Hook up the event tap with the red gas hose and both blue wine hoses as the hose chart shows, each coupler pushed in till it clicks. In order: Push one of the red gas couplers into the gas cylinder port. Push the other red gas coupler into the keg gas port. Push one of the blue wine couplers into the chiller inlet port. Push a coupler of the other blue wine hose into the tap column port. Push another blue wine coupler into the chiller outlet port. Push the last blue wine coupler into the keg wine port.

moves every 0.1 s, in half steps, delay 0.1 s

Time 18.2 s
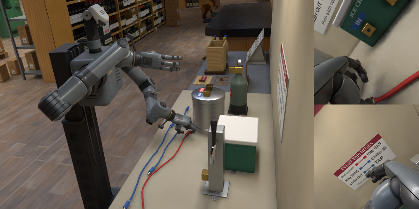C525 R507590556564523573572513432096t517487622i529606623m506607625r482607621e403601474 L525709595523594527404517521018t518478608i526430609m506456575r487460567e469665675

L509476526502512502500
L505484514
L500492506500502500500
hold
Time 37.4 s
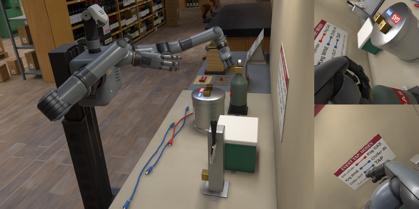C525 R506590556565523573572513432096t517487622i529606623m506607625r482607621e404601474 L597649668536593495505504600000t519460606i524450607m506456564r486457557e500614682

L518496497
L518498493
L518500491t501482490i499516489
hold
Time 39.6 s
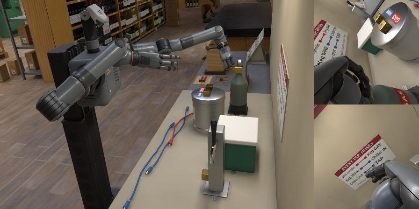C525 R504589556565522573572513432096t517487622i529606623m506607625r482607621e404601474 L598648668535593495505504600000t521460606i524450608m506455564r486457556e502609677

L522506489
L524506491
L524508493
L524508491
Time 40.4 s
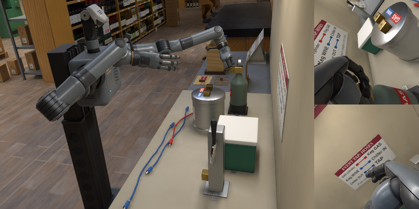C525 R505589557565522573572513432096t517487622i529606623m506607625r482607621e404601474 L598648668536593495505504600000t521460606i524450608m506455564r486457556e501611678

hold
hold
hold
L508500492t501481489i499517487
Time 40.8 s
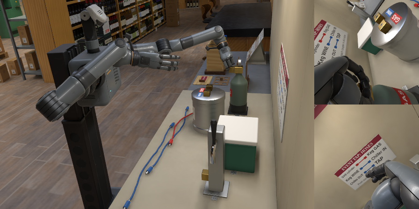C525 R504589556565522573572513432096t517487622i529606623m506607625r482607621e404601474 L598648668536593495505504600000t521460606i524450608m506455564r486457556e502610677

L490496496t499489494i499509493m500500502r500501503
L468494495t498504500i501492499m500500506r500501505
L440492491496496500500t499515500i502482501m500502509r500502509
R492498498 L421494488496490500500t500518501i502482501m500501508r500501506
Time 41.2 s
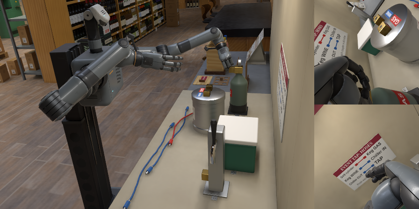C525 R507590555565523573572514432096t517487622i529606623m506607625r482607621e403601474 L592648665537593495504504600000t518463606i525444607m506456569r487458561e493624691

R492498504 L438524505496482500500t499515502i501486502m500500506r500501505
R500500506 L467564526494474498500t499507501r500501503
L494582540492468498500
L508578548490466498500i500499500
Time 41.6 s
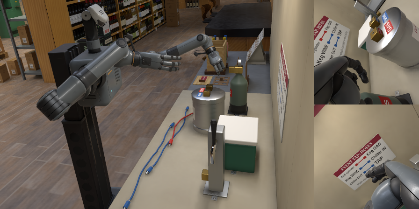C525 R506590556565523573572513432096t517487622i529606623m506607625r482607621e403600474 L583656669538592498488507599017t517477608i526431609m506456575r487460566e482634700

L512564547492468498500
L510556546494468496500
R496498498 L512554547494466496500
R498500498 L514554547494466496500
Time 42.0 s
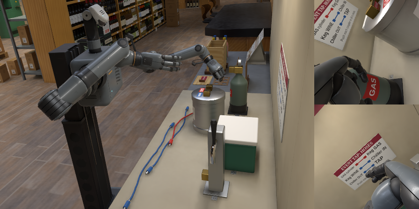C525 R506590556565523573572513432096t517487622i529606623m506607625r482607621e404600474 L585670680540592502464514592018t517477608i526430609m506456575r487460567e474642702

L514552547494466496500
L512554549494466496500
L512552551494466496500
L512552553494466496500
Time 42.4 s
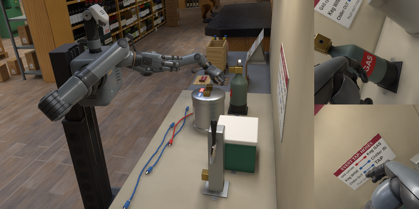C525 R506590556565523573572513432096t517487622i529606623m506607625r482607621e403601474 L589683692541591508439520577018t517477608i526430609m506456575r487460567e469648702

L513554557494466498500
L515556559494466498500
L513556557496468496500
L512550551498474496500
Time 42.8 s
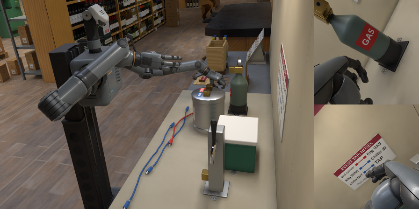C525 R506590556565523573572513432096t517487622i529606623m506607625r482607621e403601474 L592695705539591513422525558018t517477608i526430609m506456575r487460567e468651699

L508540540498482498500
L507528528500490498500
L505516514
L500506504500498500500
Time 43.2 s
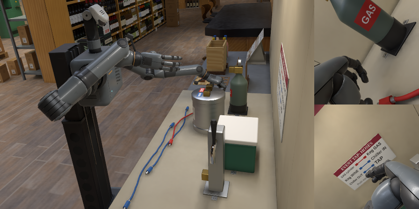C525 R506590556565523573572513432096t517487622i529606623m506607625r482607621e403601474 L593702712539591516418526551018t517477608i526430609m506456575r487460567e470651697

hold
hold
L504524500502500502500
L506548500
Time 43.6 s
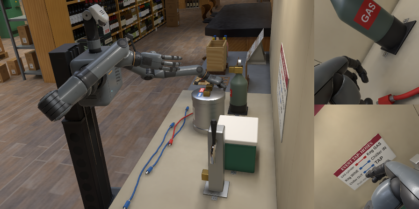C525 R506590556565523573572513432096t517487622i529606623m506607625r482607621e403601474 L593703712539591516418526550018t517477608i526430609m506456575r487460567e471651696

L506556500
L502554500
L500540500
L498524500
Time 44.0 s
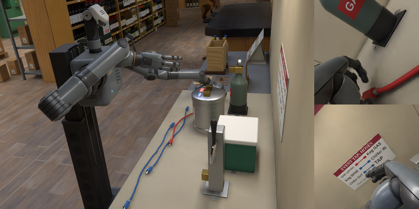C525 R507590556565523573572513432096t517487622i529606623m506607625r482607621e403601474 L594716712538591517417525550018t517477608i526430609m506456575r487460567e477650691

L498510500
hold
R502500500 L500506500
hold
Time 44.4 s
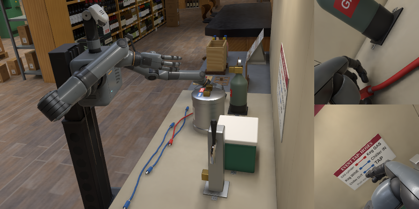C525 R506590556565523573572513432096t517487622i529606623m506607625r482607621e403601474 L594716712538591517417526550017t516476607i526430609m506456575r487460567e478650690

Lt501498501i500503500
Lt501496501i500505500
L498504500
Li500505500
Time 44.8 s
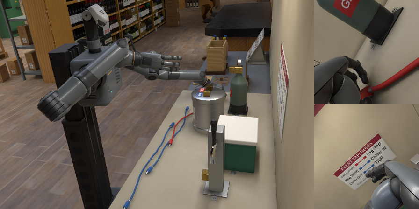C525 R506590556565523573572513432096t517487622i529606623m506607625r482607621e403601474 L594716712538591517417525550012t517474607i526434609m506456575r487460567e478650690

L500502500t501498500i500505500
Li500505500
Lt501498500i500505500
L500502500i500503500
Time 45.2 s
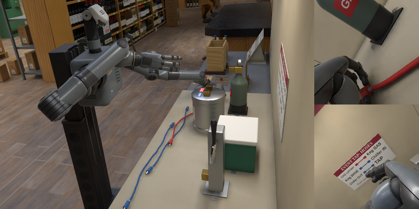C525 R506590556565523573572513432096t517487622i529606623m506607625r482607621e403601474 L594716712538591517417525550008t517472607i525439609m506456575r487460567e478650690

Lt501494498i499506496m500500499r500500499
Lt502486494i499513491m500500497r500500497
Lt503484493i499516490
Lt502489496i499512493m500500497r500500497
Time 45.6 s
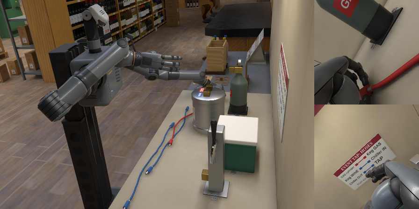C525 R506590556565523573572513432096t517487622i529606623m506607625r482607621e403601474 L594717712538591517417525550004t517469606i525440609m506456572r487460564e478650690

L500500500t501493499i499510495m500500497r500500497
Lm500500497r500500497
Lt502493499m500500497r500500497
Lm500500497r500500497
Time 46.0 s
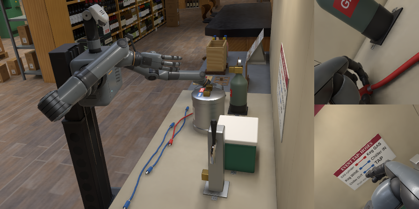C525 R506590556565523573572513432096t517487622i529606623m506607625r482607621e403601474 L594717712538591517417525550004t516469606i525440609m506456569r487460561e478650690

hold
L500502500m500500497r500499497
L500504500
hold
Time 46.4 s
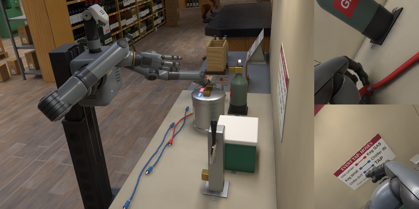C525 R506590556565523573572513432096t517487622i529606623m506607625r482607621e403601474 L594717712538591517417525550005t516469607i525440609m506456566r487459558e478650690

Lt502491497i499512493m500499498r500499499
Lt503489495i499514491r500498499
Lt503486495i499516490
Lt503485494i498517489
Lt504483493i499519487
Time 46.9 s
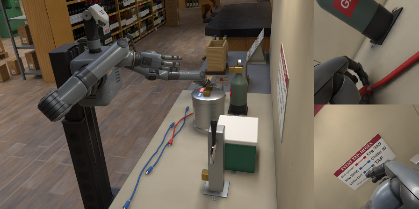C525 R506590556565523573572513432096t517487622i529606623m506607625r482607621e403601474 L594717712538591517417525550004t516469606i525440609m506455564r486457556e478650690

Lt504483493i499520486
Lm500503502
Lm500500507
Lm500500507
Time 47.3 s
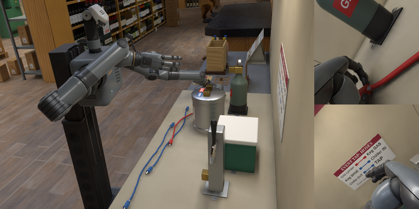C525 R506590556565523573572513432096t517487622i529606623m506607625r482607621e403601474 L594717712538591517417525550003t516468606i525440609m506455564r486457556e478650690

Lm500500507
Lm500501505
Lm500502504
Lm500502504
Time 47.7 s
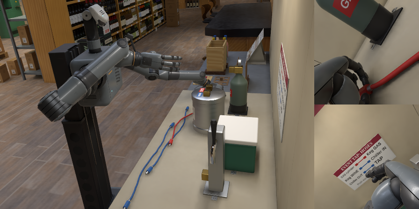C525 R506590556565523573572513432096t517487622i529606623m506607625r482607621e403601474 L594717712538591517417525550003t516468605i525440609m506457573r486457556e478650690

Lm500502504
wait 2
Lm500502504
hold
Lm500502504
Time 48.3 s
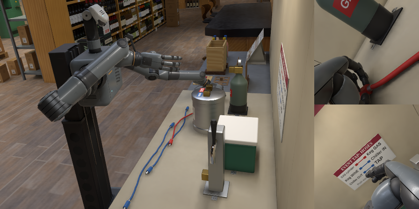C525 R506590556565523573572513432096t517487622i529606623m506607625r482607621e403601474 L594717712538591517417525550001t516468605i525440609m506460580r486457556e478650690

Lm500502504
Lm500502504
Lm500501504
Lm500501504
Lm500501505
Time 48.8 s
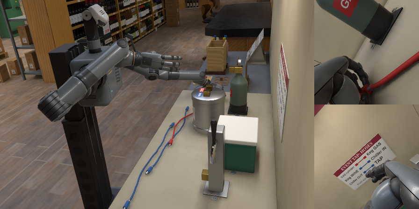C525 R506590556565523573572513432096t517487622i529606623m506607625r482607621e403601474 L594717712538591517417526550000t516468606i525440610m506463586r486457556e478650690

Lm500500505
Lm500499506
Lm500498507
Lm500496508
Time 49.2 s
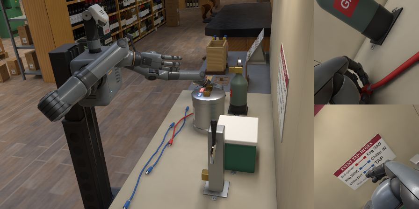C525 R506590556565523573572513432096t517487622i529606623m506607625r482607621e403601474 L594717712538591517417526550000t516468606i525440610m506465588r486457556e478650690

L500500502m500495509
L498478500502502500500m500493510
L496450494502506500500
L491422482500516500500
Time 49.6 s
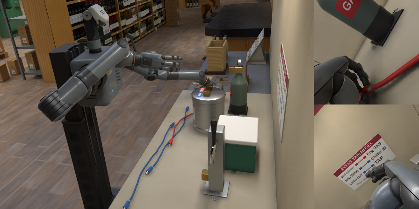C525 R507590556565523573572513432096t517487622i529606623m506607625r482607621e403601474 L593712711538591517418525552000t516468607i525441611m506462593r486457556e474651693

L485404473502524502500
L482398463502530502500
L482400457502534502500
L482404453502536504500
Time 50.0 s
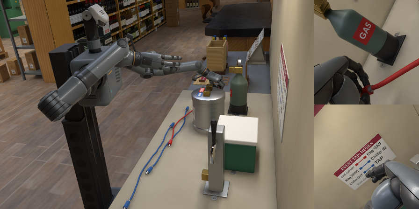C525 R506590556565523573572513432096t517487622i529606623m506607625r482607621e403601474 L590693705540591511429523566001t516468607i525441611m506461594r486457556e469650699

L484406451502538504500
L486406449502538502500
L486408449502538502500
L486410447502540502500
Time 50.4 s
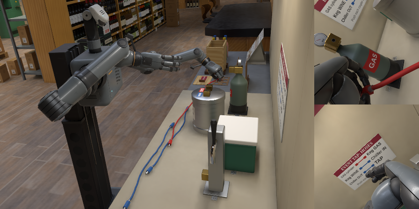C525 R506590556565523573572513432096t517487622i529606623m506607625r482607621e403601474 L587673694541591503449520584001t516468607i525441611m506460595r486457556e470644704

L488406447502540502500
L489406444502538502500
L489404442502536500500
L489406442504534500500
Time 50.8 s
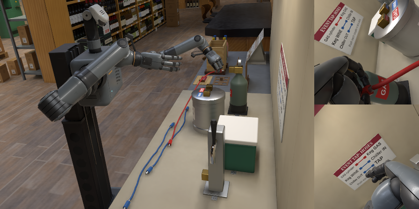C525 R506590556565523573572513432096t517487622i529606623m506607625r482607621e403601474 L584653682540592494475517595001t516468607i525441611m506460595r486457556e476636704

L491408444504532500500
L494418450502526502500
L494432456502520502500
L496448466502514500500
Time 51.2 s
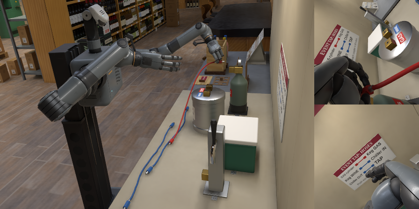C525 R506590556565523573572513432096t517487622i529606623m506607625r482607621e403601474 L582633669538592488497514599001t516468607i525441611m506460595r486457556e486626700

L499464476500508500500
L497482488
hold
L500500500
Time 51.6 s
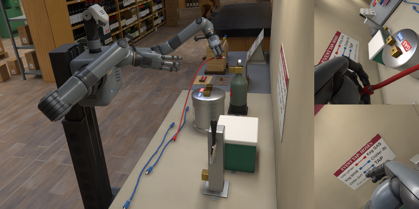C525 R506590556565523573572513432096t517487622i529606623m506607625r482607621e403601474 L581628666537592487501514599001t516468607i525441611m506460595r486457556e488623698

hold
hold
hold
hold
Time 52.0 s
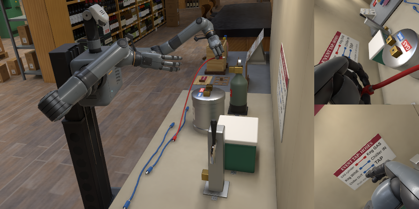C525 R506590556565523573572513432096t517487622i529606623m506607625r482607621e403601474 L582629666538592487501514599001t516468607i525441611m506460596r486457556e488623698

hold
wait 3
L500502500
L502516506500502502500
L507536512502502506500
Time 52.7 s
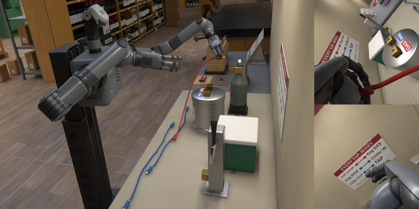C525 R506590556565523573572513432096t517487622i529606623m506607625r482607621e403601474 L582629666538592487501514599001t516468607i525441611m506460596r486457556e488624698

L509554516502502508500
L511564520502504508500
L515560517502504506500
L517548511502502504500
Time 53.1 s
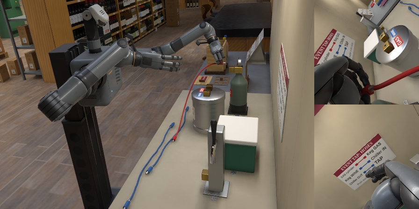C525 R506590556565523573572513432096t517487622i529606623m506607625r482607621e403601474 L583640669533594487502513599001t516468607i525441611m506460596r486457556e489625696

L516534505502500504500
L514522503502500502500
L510510502
hold
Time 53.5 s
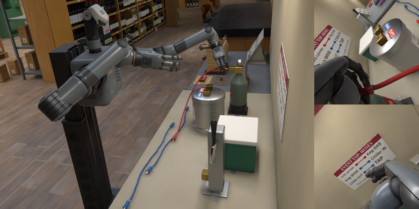C525 R506590556565523573572513432096t517487622i529606623m506607625r482607621e403601474 L587648671530595488503512599001t516468607i525441611m506460596r486457556e492623692

hold
L498498500
hold
hold
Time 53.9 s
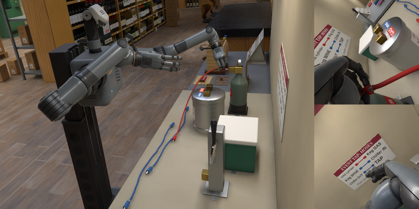C525 R506590556565523573572513432096t517487622i529606623m506607625r482607621e403601474 L587649671530595488503512599001t516468607i525441611m506460596r486457556e492623692

L502498500500498500500m500505501
L504498500500498498500m500507499
L506498498
L506500496m500507499
